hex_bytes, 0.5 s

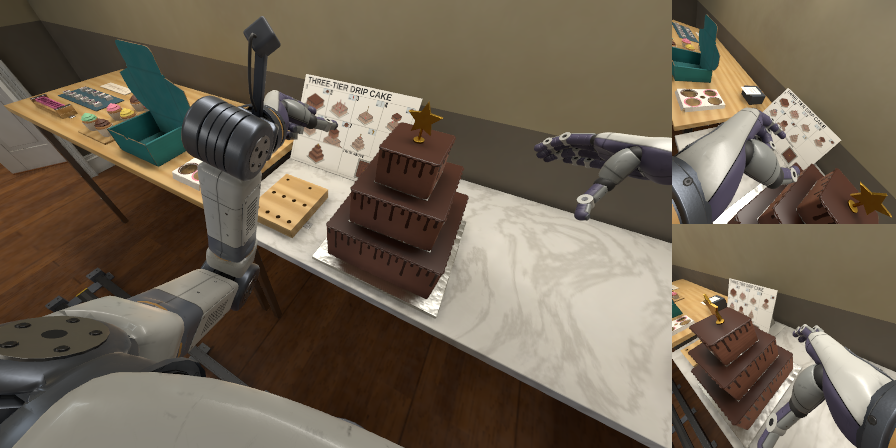R 352 272 336, -63 77 11, 17 0 98, 96, tips 15 -37 106, 21 130 106, 4 130 108, -12 131 105, -31 125 83. L -29 216 449, 73 41 54, 59 0 -80, 32, tips 15 -14 124, 15 -79 126, 6 -43 74, -9 -40 65, -21 -39 59. Base. Camera 591, 0 74 67, 100 0 0

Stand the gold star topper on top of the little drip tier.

80080080080080080000D8008008008008008008008008008008008008008008007E07947B77CF7E081BAC2800800800800800800800800800800800800800800800800800800
